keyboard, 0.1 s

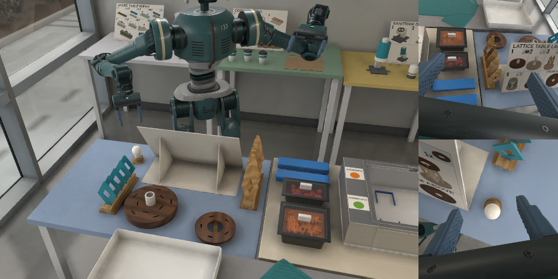R -349 811 1356, 10 96 -26, -94 0 -35, 72. L 363 534 1408, -42 51 -75, -87 0 49, 110. Base. Camera 1055, -1 56 83, 100 2 0

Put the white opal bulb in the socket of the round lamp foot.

R> f13 w6 i2 e4 x5
